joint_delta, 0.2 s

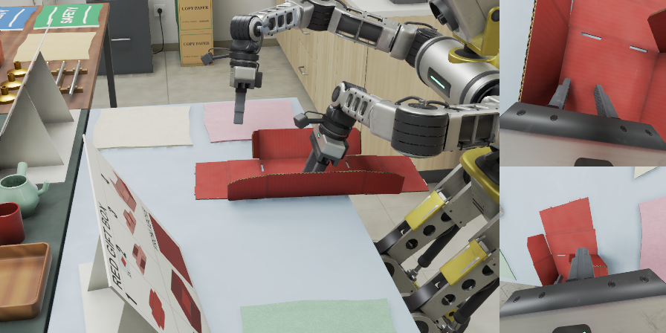R joints 107 27 -99 74 -68 74 -132, 557 -82 110, 15 33 -93, -3 -94 -33, 0. L joints 104 30 -103 120 -105 77 -93, 422 66 18, 38 -3 -92, -9 -100 0, 45. Torso joints 230. Base. Camera 753 1302 739, -14 -87 -48, -99 16 -1

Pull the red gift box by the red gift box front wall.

R509499494513505525522535 L494499495497497495498501
